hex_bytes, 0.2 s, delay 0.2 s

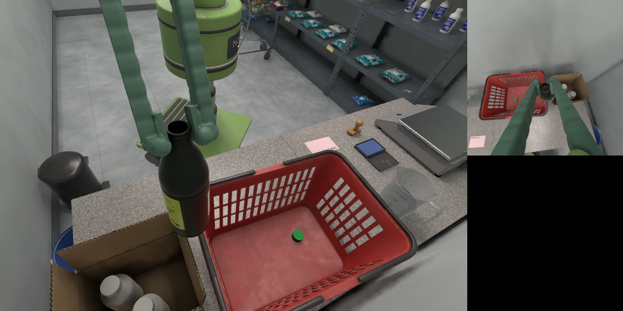R -46 178 182, 23 82 -53, -92 -1 -40, 24. Camera 696, 6 76 64, 100 -8 0

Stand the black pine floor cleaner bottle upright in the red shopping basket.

76062B94E7F47F8806FFF
